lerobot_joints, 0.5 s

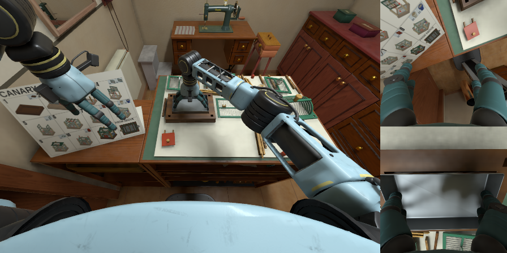R joints 74 -3 -72 46 65 -91 -45, 570 7 55, 1 1 -100, -2 100 1, 112, tips 19 -81 123, 19 74 126, -19 74 126, -19 -81 123. L joints 83 70 -52 128 108 -116 130, 342 261 261, 0 0 -100, -37 -93 0, 112, tips 19 66 131, 19 -66 131, -19 -66 131, -19 66 131. Torso joints 714. Base. Head 0 57. Camera 124 2 540, 54 0 -84, 1 -100 0
{"right_j1.pos": 74.2, "right_j2.pos": -2.6, "right_j3.pos": -71.7, "right_j4.pos": 46.3, "right_j5.pos": 65.4, "right_j6.pos": -91.2, "right_j7.pos": -45.4, "right_grip.pos": 100, "right_thumb_x.pos": 18.6, "right_thumb_y.pos": -81.0, "right_thumb_z.pos": 123.5, "right_index_x.pos": 18.6, "right_index_y.pos": 74.3, "right_index_z.pos": 126.4, "right_middle_x.pos": -18.6, "right_middle_y.pos": 74.3, "right_middle_z.pos": 126.3, "right_ring_x.pos": -18.6, "right_ring_y.pos": -81.0, "right_ring_z.pos": 123.0, "left_j1.pos": 82.6, "left_j2.pos": 69.8, "left_j3.pos": -52.3, "left_j4.pos": 128.3, "left_j5.pos": 108.2, "left_j6.pos": -115.5, "left_j7.pos": 129.8, "left_grip.pos": 100, "left_thumb_x.pos": 18.6, "left_thumb_y.pos": 66.1, "left_thumb_z.pos": 131.0, "left_index_x.pos": 18.6, "left_index_y.pos": -66.1, "left_index_z.pos": 131.0, "left_middle_x.pos": -18.6, "left_middle_y.pos": -66.1, "left_middle_z.pos": 131.0, "left_ring_x.pos": -18.6, "left_ring_y.pos": 66.1, "left_ring_z.pos": 131.0, "t1.pos": 713.8, "forward.pos": 0.0, "left.pos": 0.0, "turn_left.pos": 0.0, "pan.pos": 0.4, "tilt.pos": 57.3}

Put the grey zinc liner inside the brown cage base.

{"right_j1.pos": 73.4, "right_j2.pos": -3.0, "right_j3.pos": -72.0, "right_j4.pos": 45.4, "right_j5.pos": 64.9, "right_j6.pos": -90.2, "right_j7.pos": -45.8, "right_grip.pos": 100, "right_thumb_x.pos": 21.6, "right_thumb_y.pos": -114.0, "right_thumb_z.pos": 83.7, "right_index_x.pos": 18.6, "right_index_y.pos": 118.3, "right_index_z.pos": 71.9, "right_middle_x.pos": -18.6, "right_middle_y.pos": 118.3, "right_middle_z.pos": 71.9, "right_ring_x.pos": -18.6, "right_ring_y.pos": -117.6, "right_ring_z.pos": 71.3, "left_j1.pos": 82.6, "left_j2.pos": 69.8, "left_j3.pos": -52.3, "left_j4.pos": 128.2, "left_j5.pos": 108.1, "left_j6.pos": -115.5, "left_j7.pos": 129.7, "left_grip.pos": 100, "left_thumb_x.pos": 18.6, "left_thumb_y.pos": 66.1, "left_thumb_z.pos": 131.0, "left_index_x.pos": 18.6, "left_index_y.pos": -66.1, "left_index_z.pos": 131.0, "left_middle_x.pos": -18.6, "left_middle_y.pos": -66.1, "left_middle_z.pos": 131.0, "left_ring_x.pos": -18.6, "left_ring_y.pos": 66.1, "left_ring_z.pos": 131.0, "t1.pos": 713.8, "forward.pos": 0.0, "left.pos": -0.1, "turn_left.pos": 0.0, "pan.pos": 0.4, "tilt.pos": 57.3}
